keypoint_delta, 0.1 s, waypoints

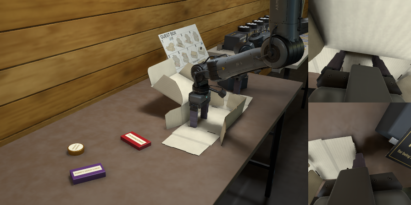R 412 582 1499, -3 100 2, 55 0 83, 0. L 189 596 1207, 0 100 0, 56 0 83, 83. Base. Camera 611, 0 39 92, 100 -1 0

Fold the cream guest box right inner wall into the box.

R511482491474498503479500510 L502509498504500503498500496 B500500500
